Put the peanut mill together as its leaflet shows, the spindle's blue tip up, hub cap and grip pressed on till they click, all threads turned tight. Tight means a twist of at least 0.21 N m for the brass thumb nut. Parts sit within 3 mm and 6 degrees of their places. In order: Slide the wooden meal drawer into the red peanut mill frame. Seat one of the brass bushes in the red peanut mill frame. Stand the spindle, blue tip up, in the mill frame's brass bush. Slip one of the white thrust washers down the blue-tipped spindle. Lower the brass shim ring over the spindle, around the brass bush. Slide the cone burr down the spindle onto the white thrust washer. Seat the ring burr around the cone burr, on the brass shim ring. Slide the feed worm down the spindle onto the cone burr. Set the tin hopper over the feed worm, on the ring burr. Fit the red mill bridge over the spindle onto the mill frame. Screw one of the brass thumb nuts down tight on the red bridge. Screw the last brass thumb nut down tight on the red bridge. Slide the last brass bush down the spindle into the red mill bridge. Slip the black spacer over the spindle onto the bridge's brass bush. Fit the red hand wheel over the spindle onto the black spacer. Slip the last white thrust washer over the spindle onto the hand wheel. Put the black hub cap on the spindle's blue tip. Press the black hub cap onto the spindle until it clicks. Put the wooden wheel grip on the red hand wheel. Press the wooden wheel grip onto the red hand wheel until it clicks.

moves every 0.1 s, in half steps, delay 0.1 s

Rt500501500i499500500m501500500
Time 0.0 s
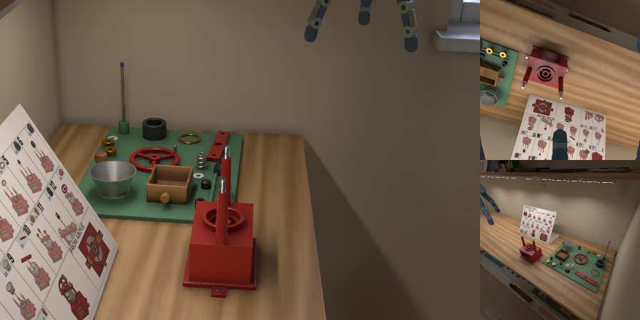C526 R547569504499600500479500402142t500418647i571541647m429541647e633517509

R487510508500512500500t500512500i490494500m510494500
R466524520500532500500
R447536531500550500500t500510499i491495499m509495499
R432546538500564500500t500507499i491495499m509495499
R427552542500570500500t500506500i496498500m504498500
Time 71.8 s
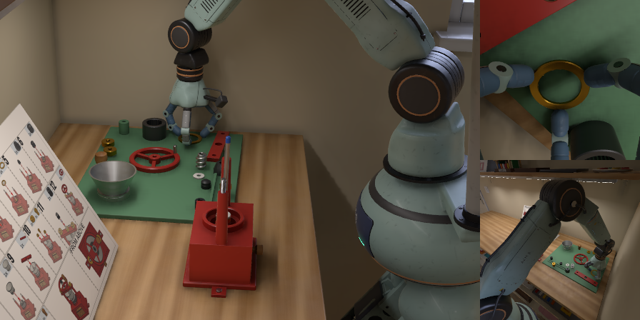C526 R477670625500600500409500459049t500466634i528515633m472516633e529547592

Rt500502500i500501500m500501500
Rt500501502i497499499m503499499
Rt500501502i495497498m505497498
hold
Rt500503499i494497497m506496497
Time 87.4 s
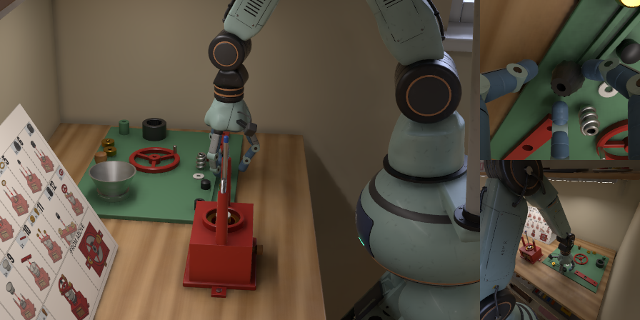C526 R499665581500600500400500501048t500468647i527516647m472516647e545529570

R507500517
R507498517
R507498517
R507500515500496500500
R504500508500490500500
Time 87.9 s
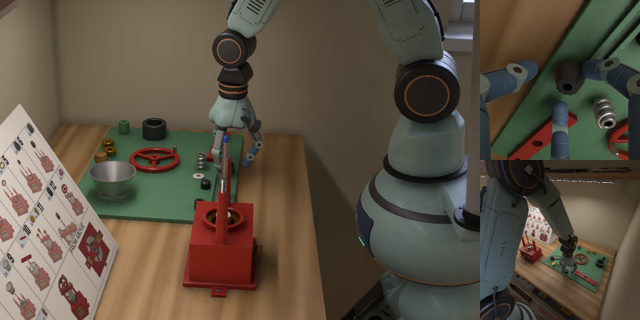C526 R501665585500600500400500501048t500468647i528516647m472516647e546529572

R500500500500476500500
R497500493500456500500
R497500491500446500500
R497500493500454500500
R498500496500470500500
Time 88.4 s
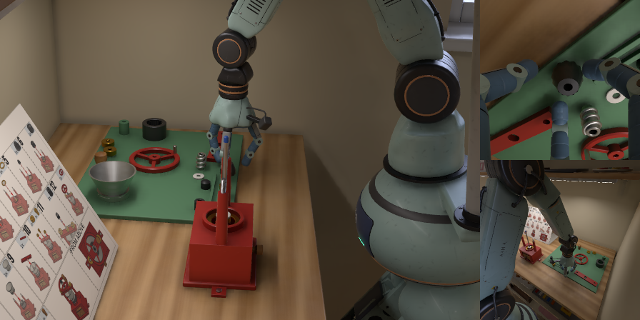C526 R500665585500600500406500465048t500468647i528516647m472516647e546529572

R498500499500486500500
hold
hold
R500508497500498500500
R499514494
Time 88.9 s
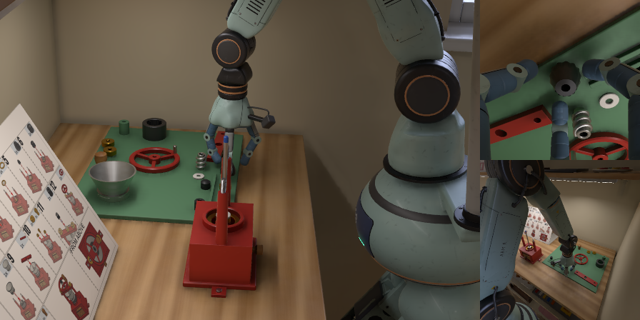C526 R500665584500600500409500458048t500468647i528516647m472516647e545529572

R499516494500498500500
R500512497
R500508500
hold
hold
Rt500506500i495497500m504498500
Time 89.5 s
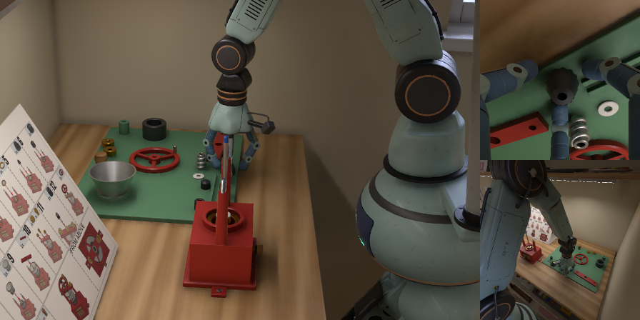C526 R500667584500600500410499457048t500468647i528516647m472516646e544530572

hold
Rt500506500m504498500
Rt500506500i495497500m504498500
Rt500506500m504498500
Rt500506500i495498500m504498500
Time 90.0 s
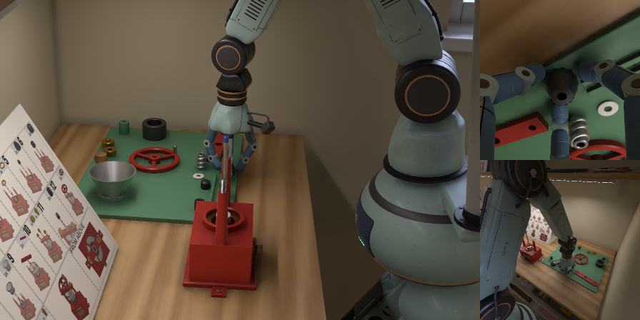C526 R500668584500600500410499457035t500477647i523513647m476513646e544531572

Rt500501499i496498500m504498500
Ri496497500m504498500
Rt500506498i497498499m503498499
Rt500511497i491495496m508496497
Rt500514495i485492493m514492493
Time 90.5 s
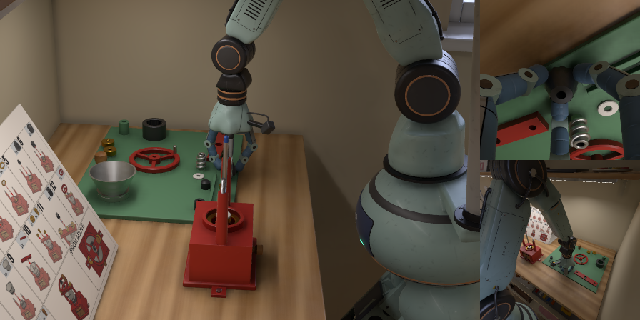C526 R500668584500600500410499457029t500479647i520511647m479512646e544530572

Ri485491492m515492493
Ri485491492
hold
hold
R500496500
R501486498
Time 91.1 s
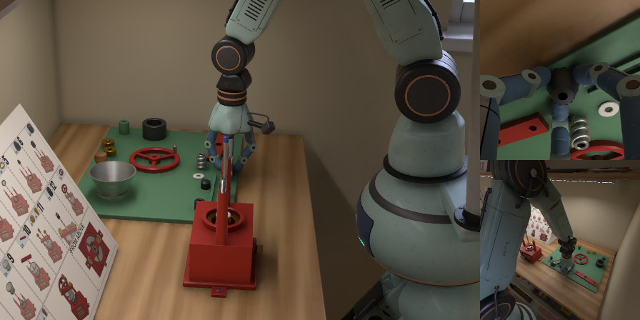C526 R500667584500600500410500457027t500481646i519511646m479512646e544530572

R499474494500498500500t500509496i487493494m513494494
R499462484500496500500t500507497i490494496m511495496
R497444462500490500500t500508497i489494495m511495495
R499430438500486500500t500509496i487493494m513494494
R499426424500484500500t500511495i485492492m515493493
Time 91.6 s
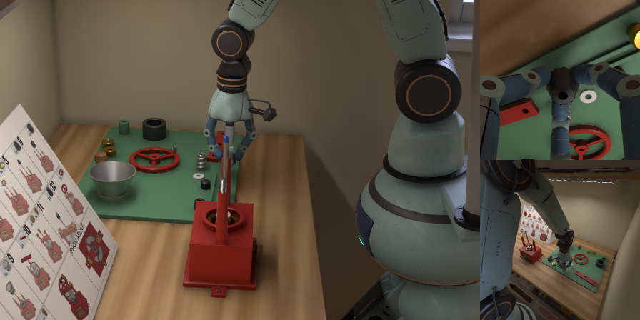C526 R500655576500600500413500451027t500481646i519512646m480512646e554525567

R498428418500482500500i485491492
R496430414500482500500
R497432413498484499500
R497436413498484499500
R496436412498482499500
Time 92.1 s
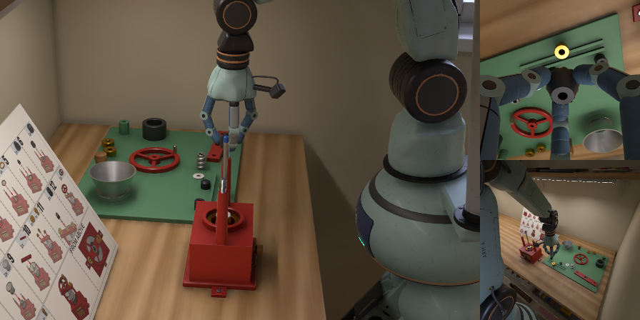C526 R499638555500600501421500439027t500482646i519511646m480512646e566520563

R497436410498482499500
R497438413498484499500
R496438412498484499500i485492493m515493493
R495436409498482499500
R496438407498482499500
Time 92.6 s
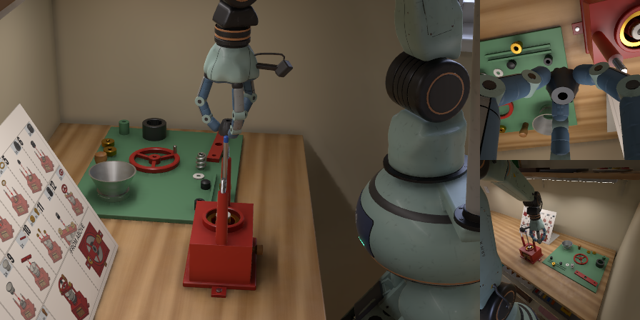C526 R499618528500600501433501426027t500482646i519511646m480512646e570519560

R498438408497482500500
R497442413497484500500
R497446417500484500500
R497460437500488500500
R498472457498492499500
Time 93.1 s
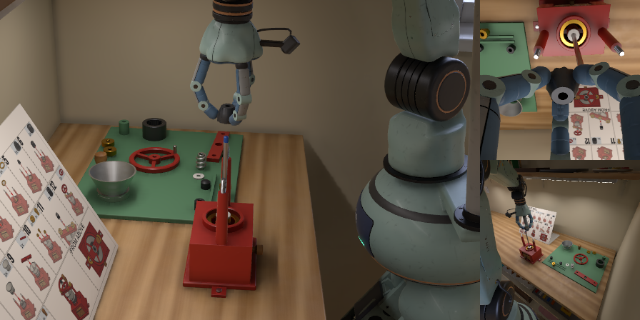C526 R498603505500600501445500417027t500482646i519512646m480512646e567520555

R499484480
Ri484493493m516494493
R500500500
hold
R500504500
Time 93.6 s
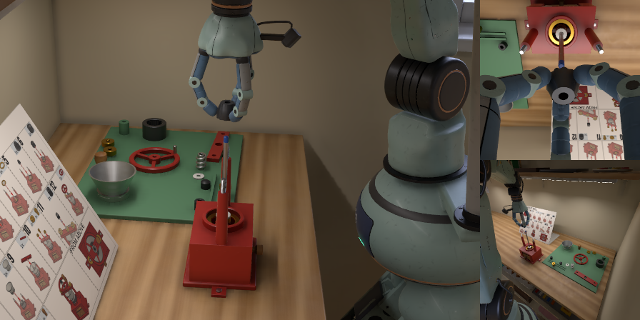C526 R498601503500600500446500416027t500482646i519512646m480513646e566521554

R500518500
R499534502
R499536502
R500532500
R500524500
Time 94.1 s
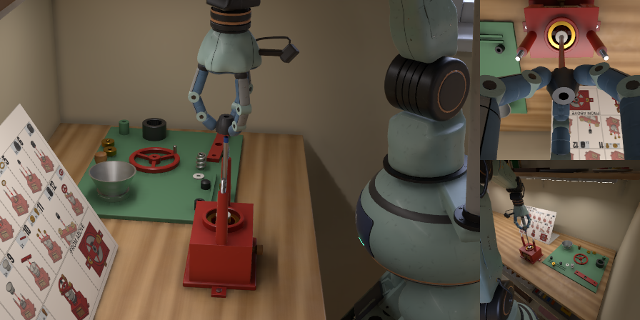C526 R498609503500600500446500416027t500482646i519512646m480513646e564521553

R500520500
R500530500
R500546500
R500556500
R500558500
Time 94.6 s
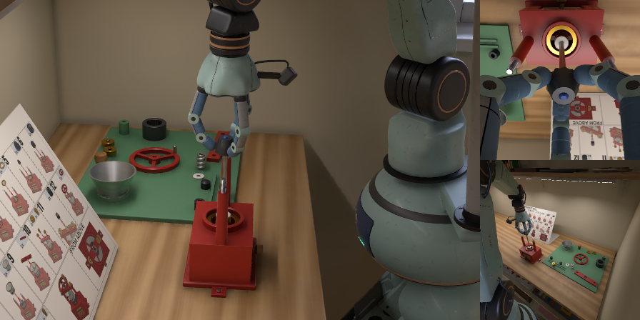C526 R498618503500600500446500416027t500482646i519512646m480513646e562522552

R502556501
R502556501
R500546500
R500536500
R500520500
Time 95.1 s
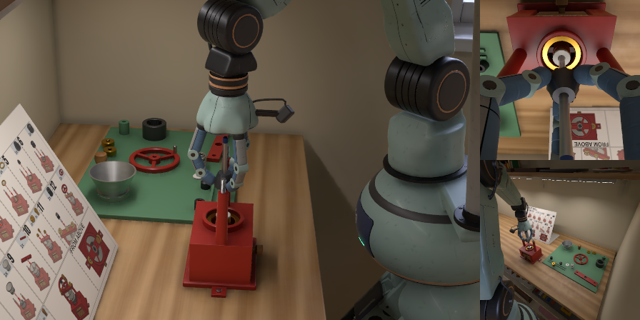C526 R498633503500600500446500416027t500482646i519512646m480513646e557525548

hold
hold
hold
Rt500505498i491496497m508497497
Rt500501500i499500500m501500500
Rt500498500i502501500m498501500
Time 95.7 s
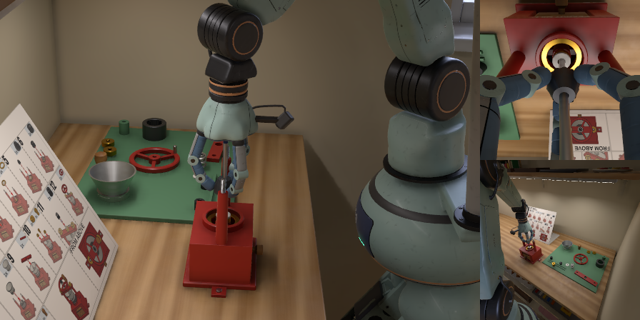C526 R498634503500600500446500416028t500482646i520513647m479513646e556525547

Rt500496500i503502500m497502500
Rt500490500i506503500m494503500
Ri504502500m496501500
Rm498500500
Rm500499500
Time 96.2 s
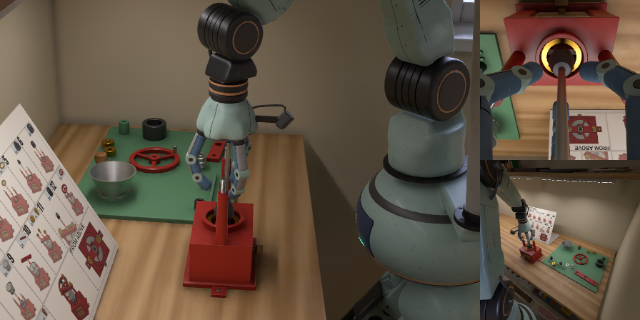C526 R498634503500600500446500416042t500472647i525515647m474516646e556525547

Ri501499500
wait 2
R500468503t500488500i510506500m490506500
R504434505500502500500t500486500i512507500m488507500
R510410510500506500500
R513400516500508500500
R512396525500510500500m498501500
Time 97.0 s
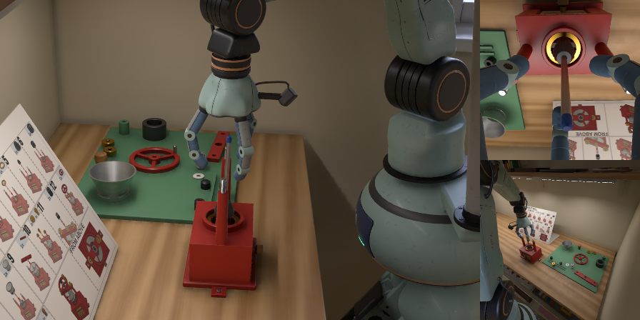C526 R499622504500600500444500417066t500458647i536520647m464521647e562522551

R511398537500510500500
R511404551500510500500
R510414563501510498500
R508424576501510498500
R505440587501510498500
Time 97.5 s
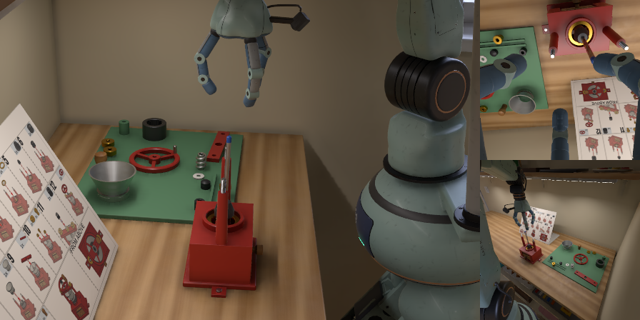C526 R502593518500600499436499423070t500457647i537521647m463522647e578518563

R501454596501510498500
R498468604501510498500
R495484609502510501500
R493494612502510501500
R491506608503510500500
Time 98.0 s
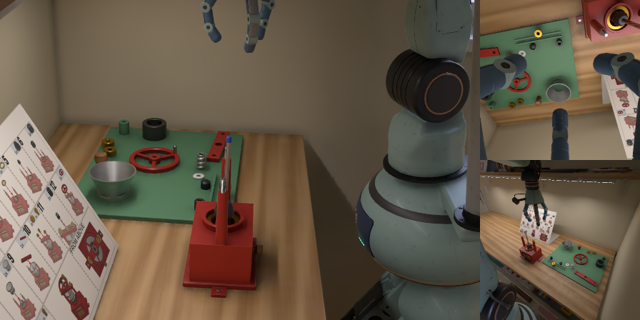C526 R502583546500600499429499430070t500457647i537521647m463522647e588517565

R487516610503510500500
R482526609503510500500
R482532607503510500500
R478538604503510500500
R476544601503510500500
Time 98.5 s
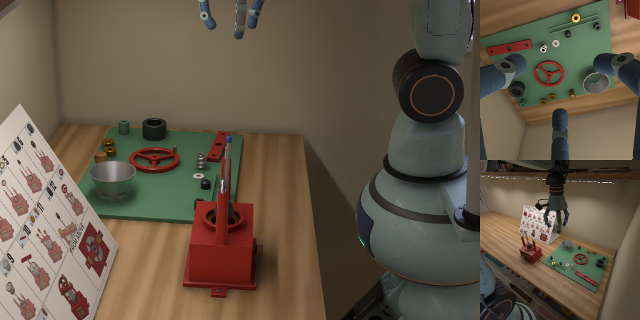C526 R499588572500600499423499436070t500457647i537521647m463522647e585517563

R473550598502510501500
R471554597502510501500
R468558595503510500500
R467562589503510500500
R463568584502510501500
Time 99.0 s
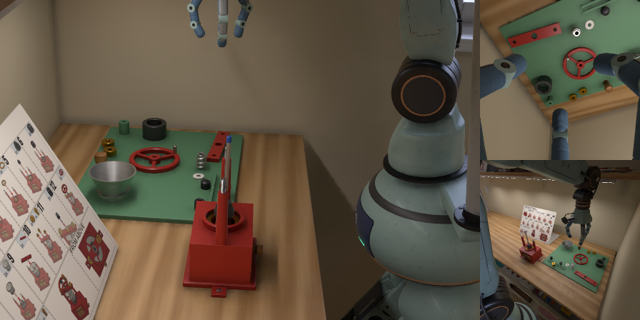C526 R491602601500600499417500444070t500457647i537521647m463522647e567520569

R460572579502510501500
R455578576502510501500
R452578566502510501500
R447582558502510501500
R443584550502510501500
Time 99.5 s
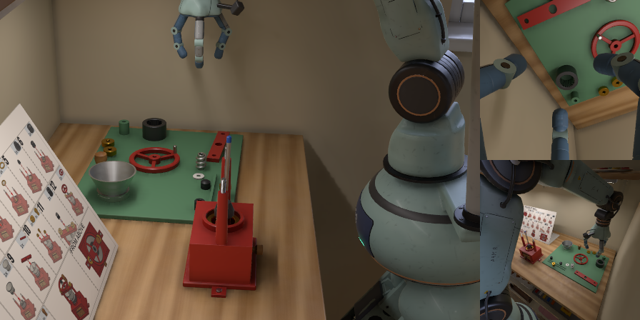C526 R481619619500600499412500452070t500457647i537521647m463522647e552527579

R438588540502510501500
R433592529502510501500
R431588515502510501500
R434580503502508501500
R447564495502506501500
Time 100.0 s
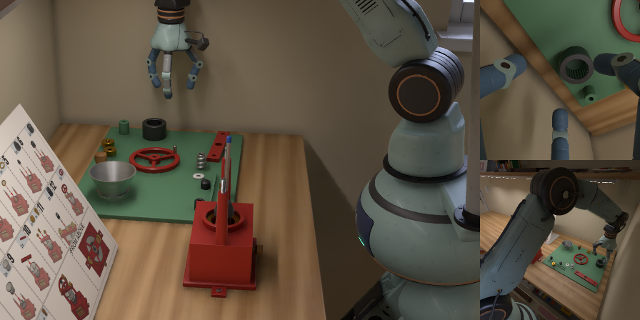C526 R464642629501600499408500460070t500457647i537521647m463522647e532543590

R461544493502504501500
R480522493
R494508498
hold
hold
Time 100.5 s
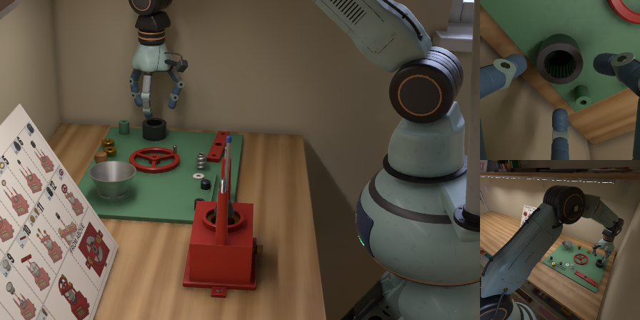C526 R456651628500600500407500463070t500457647i537521647m463522647e525551592

R500512500500508500500
R503524500500514500500
R503536500500514500500
R503540500500512500500
R500536500
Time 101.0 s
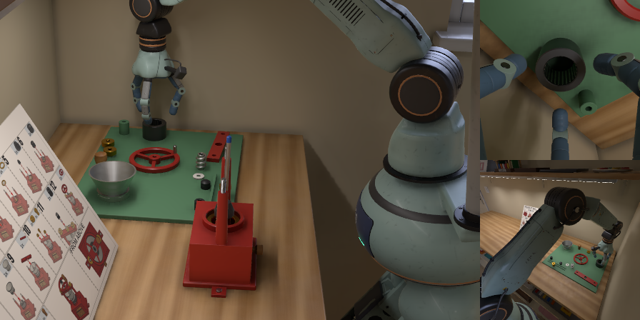C526 R456657628500600500404500472070t500457647i537521647m463522647e523554593

R500524500
R500512500
hold
hold
hold
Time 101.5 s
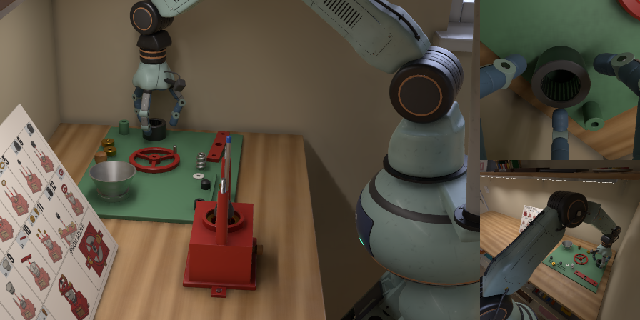C526 R456662628500600500404500473070t500457647i537521647m463522647e522555593

Rt500505500i495497500m504497500
hold
Rt500505500i495497500m504497500
Rt500505500i495497499m504498500
Rt500505500i495497499m504498500
Rt500505500i495497500m504498500
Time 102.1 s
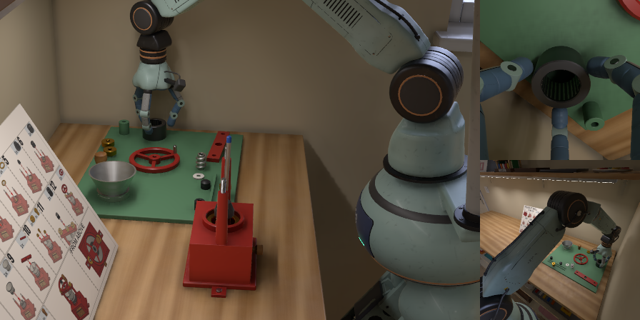C526 R456662628500600500404500473055t500465647i531518647m468518647e522555593

Rt500505500i499500500m504498500
Rt500501500i499500500m501500500
Rt500507498i490494497m509495497
Rt500513495i481489493m517490493
Rt500518493i476486489m523487490
Ri478487490
R501486491500502500500
R507464476500504500500m522488491
R516444453500504500500
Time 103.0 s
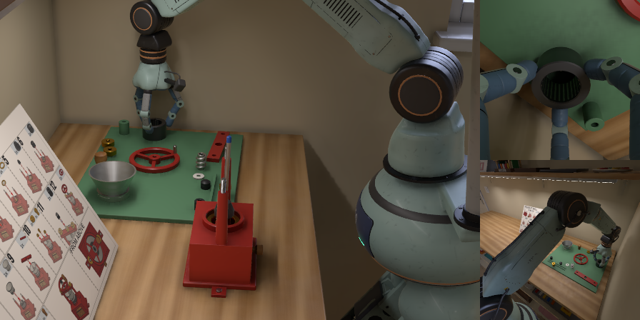C526 R456661627500600500403500474050t500468646i529517646m471517646e522555593

R525434429500504500500
R529436416500506500500
R530440411500508500500
R530444408500506500500
R530446408500506500500
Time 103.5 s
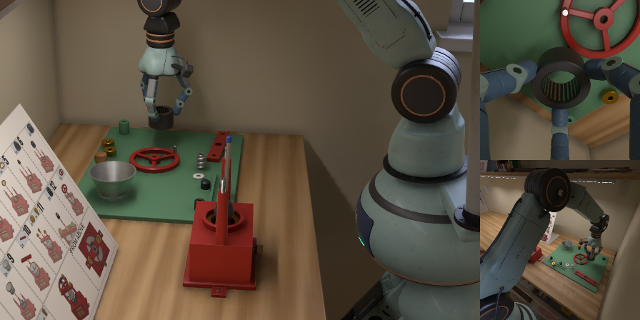C526 R462646609500600500402500479050t500468646i529517646m471517646e533540581

R531448410498506499500
R532450408498506499500
R532450405498508499500
R531450407498506499500
R531450407498506499500
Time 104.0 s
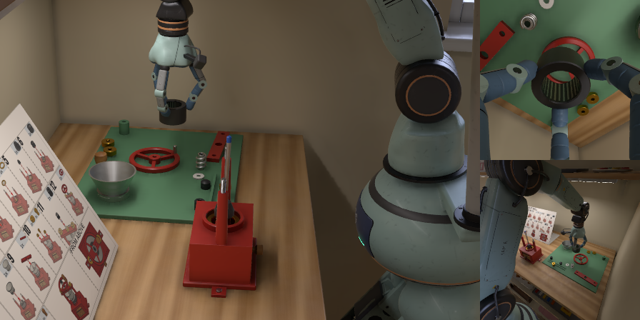C526 R472631581500600500401500486050t500468646i529517646m471517646e549527567

R530452408500506500500
R531454407500506500500
R531454407498506499500
R531454407498506499500
R529456406498508499500
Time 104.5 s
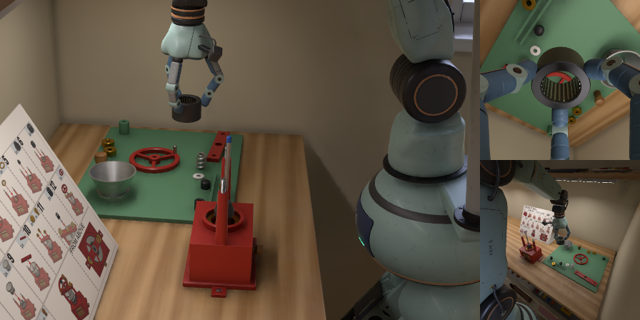C526 R480620557500600501400500491050t500468646i529517646m471517646e559522562

R530456404498508499500
R530456404498506499500
R530458404500506500500
R532460405500506500500
R531460402498506499500
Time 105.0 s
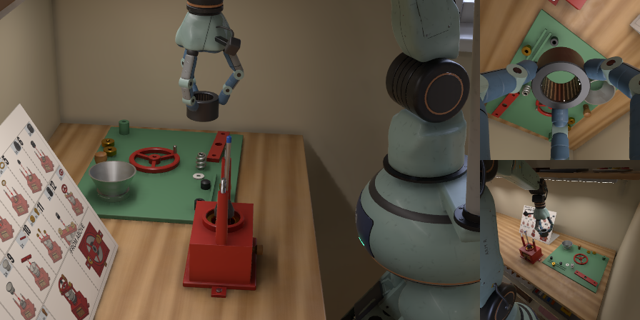C526 R488608532500600501400500498050t500468646i529517646m471517646e566520559

R530464404498506499500
R529478406497506500500
R529500413497506500500
R522536437498504499500
R508576471
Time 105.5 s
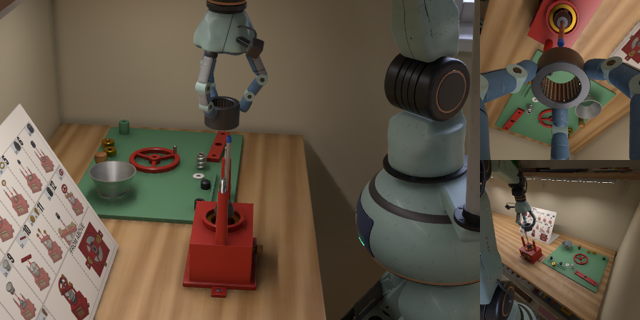C526 R497602506500600500400500503050t500468646i529517646m471517646e566521555

R501600496
R500602503
R500586503
R500564500
R500536500
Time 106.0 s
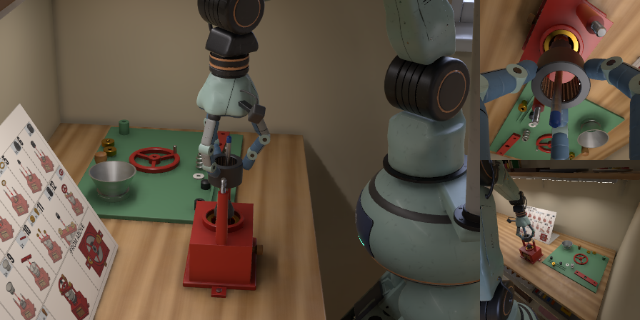C526 R498628502500600500400500504050t500468646i529517646m471517646e558524549

hold
hold
hold
hold
R500504500
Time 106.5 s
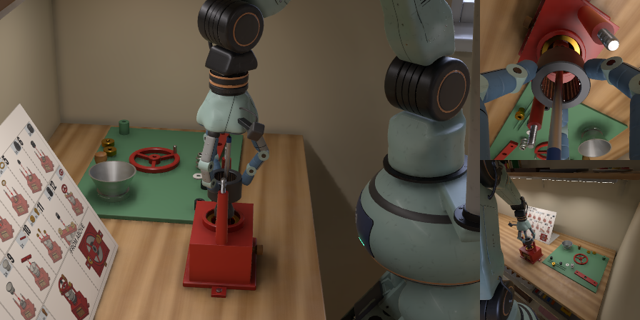C526 R498631502500600500400500504050t500468646i529517646m471517646e557525548

R499510502
R499512502
R499510502
R502506501t500516494i477488490m522489491
R502500501
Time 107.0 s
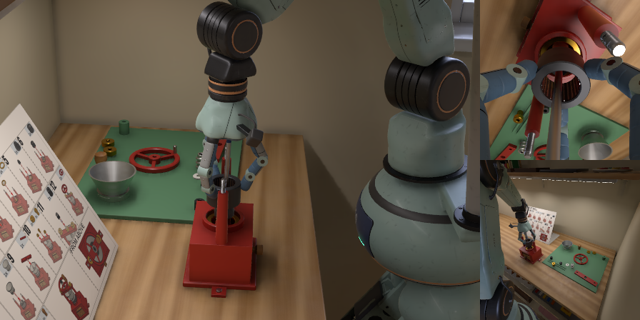C526 R498634502500600500400500504050t500468646i529517646m471517646e556525547

hold
hold
R500498500497500500500
R500496500
R500496500
hold
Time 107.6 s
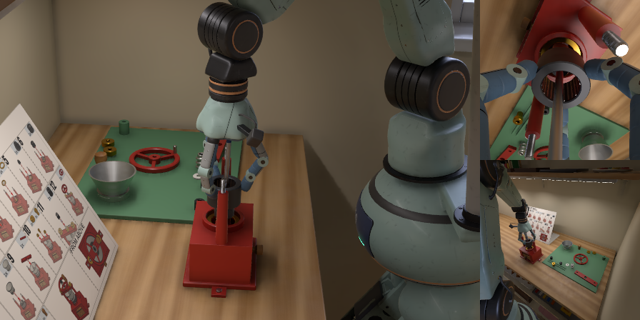C526 R498634502500600499400500504050t500468646i529517646m471517646e556525548

hold
R500500500t500508498i488493496m512494497
Rt500500499i499500500m501500500
Rt500498500i502501500m498501500
Rt500496500i503502500m497502500
Rt500490501i508505500m492505500
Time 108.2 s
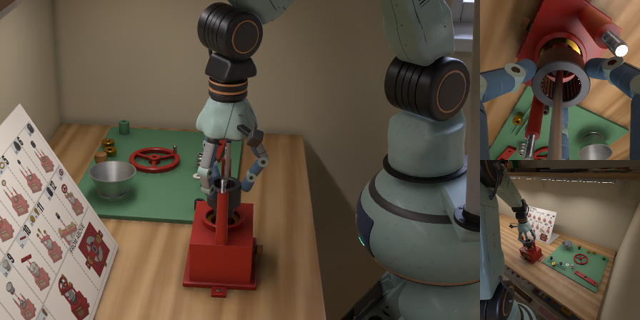C526 R498634502500600499400500504053t500467646i530518647m469518646e556525548

Rt500478500i518510500m482511500
Rt500471501i526515500m474515500
Rt500465500i532518500m468518500
Rt500473500i521512500m477513500
Rt500486499
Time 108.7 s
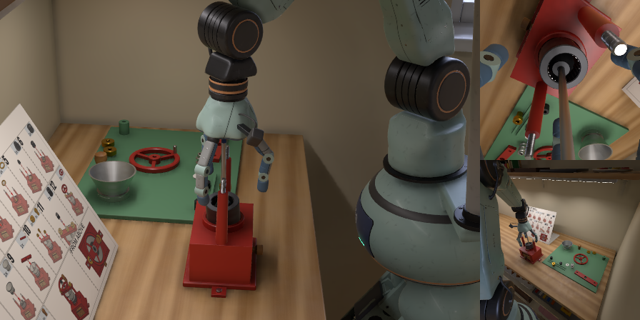C526 R498634502500600499400500504116t500434648i557533648m442534648e556525548

Rt500495499i505503499m496502499
Rt500498499i504502499
Rt500497499
Rt500499500
R500494500
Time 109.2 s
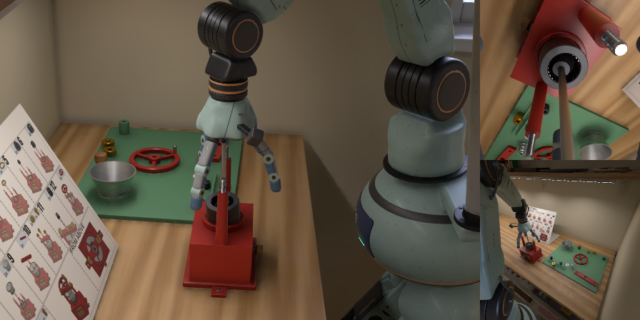C526 R498634502500600499400500504142t500417646i571541647m429541647e556525548

R501472498500494500500
R507446497500486500500
R522428493500480500500
R536432486501476498500
R550480481503476500500
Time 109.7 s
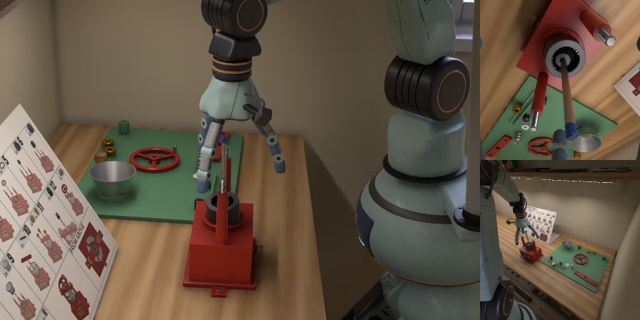C526 R500623502500600498400500495142t500418647i571541647m429541647e561523551

R555532480503476500500
R539566486500476500500
R520576492500478500500
R508560496500486500500
R503538500500494500500
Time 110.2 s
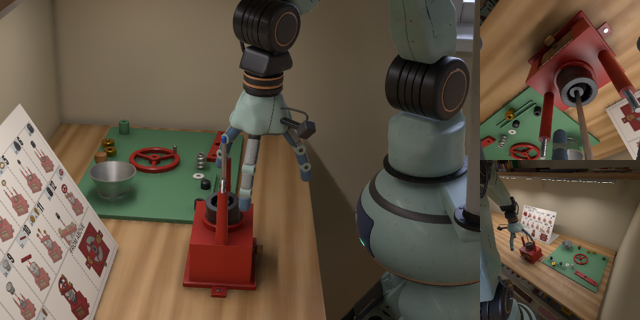C526 R511633497500600500404500471142t500418647i571541647m429541647e562523548

R502524501
R500518500
R500516500
R499514502
R499508502
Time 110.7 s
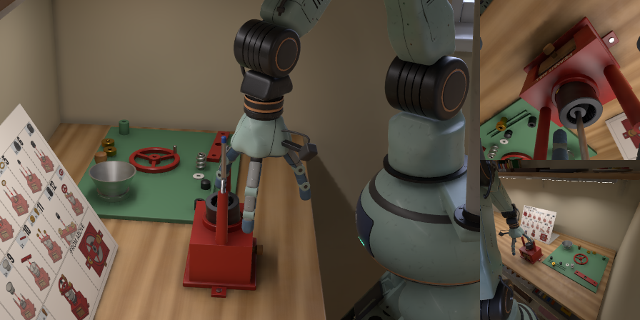C526 R511639497500600500405500470142t500418647i571541647m429541647e560524546

R500502500
hold
hold
R501474498
R503448495
R514434488
